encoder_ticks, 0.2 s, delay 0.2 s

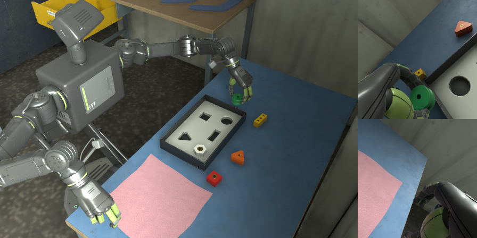R joints 92 73 -68 106 -105 83 -145, 490 -368 141, 0 -1 -100, 100 -5 0, 57, tips 15 11 124, 24 82 125, 6 83 125, -10 40 66, -22 39 59. L joints 66 62 -41 96 70 -82 16, 536 366 99, 0 1 -100, -99 15 0, 41, tips 15 -18 124, 24 -75 125, 6 -74 125, -10 -43 56, -22 -42 51. Torso joints 303. Base. Camera 945 -642 983, -42 59 -69, 82 58 0
3098,2874,1269,3258,857,2988,401,57,15,11,124,24,82,125,6,83,125,-10,40,66,-22,39,59,2801,2757,1579,3139,2843,1111,2225,41,15,-18,124,24,-75,125,6,-74,125,-10,-43,56,-22,-42,51,303,0,0,2048

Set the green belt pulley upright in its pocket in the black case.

3098,2874,1269,3259,857,2988,402,57,15,10,124,24,83,125,6,83,125,-10,40,65,-21,39,59,2802,2685,1557,3197,2812,1093,2280,26,16,-33,122,23,-67,124,6,-67,123,-10,-43,56,-21,-41,51,303,0,0,2048
